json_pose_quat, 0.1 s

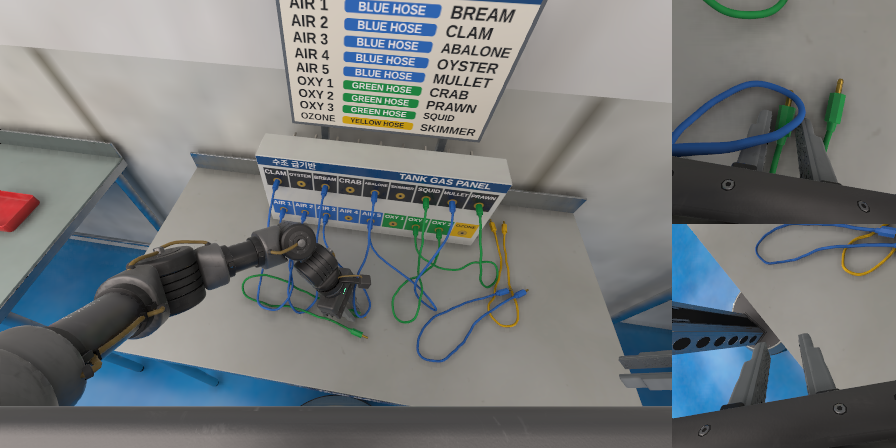R 219 -491 234, 10 53 -84, 75 -60 -29, 30. L 399 -43 17, -17 -41 -90, -92 39 -1, 26. Base. Head 0 54. Camera 123 0 791, 58 0 -81, 0 -100 0
{"right": {"position": [0.219, -0.491, 0.234], "rotation": [0.235, -0.880, -0.382, -0.156], "gripper": 0.030}, "left": {"position": [0.399, -0.043, 0.017], "rotation": [0.188, 0.539, -0.811, 0.130], "gripper": 0.026}, "base": [0.000, 0.000, 0.000], "head": [0.000, 0.950]}

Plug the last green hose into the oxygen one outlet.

{"left": {"gripper": 0.000}, "head": [-0.002, 0.952]}
